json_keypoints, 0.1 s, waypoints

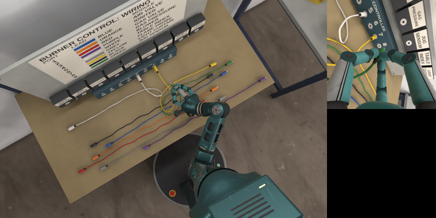R 450 -107 146, 92 16 -36, 34 -79 51, 6, tips 0 -15 151, 4 2 147, -13 7 151. Base. Camera 269 62 1281, 11 -6 -99, -51 -86 0
{"arm": {"points": [339.4, -125.8, 188.4, 445.5, -96.5, 138.9, 454.2, -116.8, 152.2], "thumb": [0.0, -14.6, 151.4], "index": [3.5, 2.0, 146.8], "middle": [-12.8, 7.4, 151.2]}, "base": [0.0, 0.0, 0.000]}

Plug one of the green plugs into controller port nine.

{"arm": {"points": [418.2, -174.0, 150.7, 518.6, -161.3, 85.4, 524.4, -178.4, 94.0], "thumb": [0.0, -6.0, 147.3], "index": [1.2, 0.4, 145.3], "middle": [-3.8, 0.4, 146.2]}, "base": [0.1, 0.0, 0.000]}
